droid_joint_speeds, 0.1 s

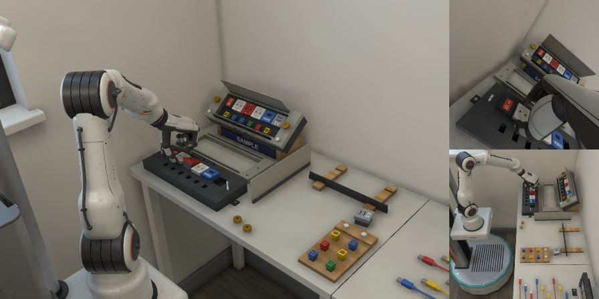R joints -42 9 115 -55 40 63, 535 327 62, 1 0 -100, 100 2 1, 22, tips 21 37 176, 21 98 178, 9 64 89, -15 61 79, -31 60 72. Torso joints 385. Base. Camera -303 -835 929, 57 64 -52, 71 -70 -8

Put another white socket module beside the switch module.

[0.00, 0.00, 0.00, 0.00, 0.00, 0.00, 0.95, -0.003, -0.069, 0.020, -0.010, 0.075, 0.022, 0.000, 0.000, 0.000, 0.000, 0.000, 0.000, 0.000, 0.000, 0.000, 0.000, 0.000, 0.000, 0.00]
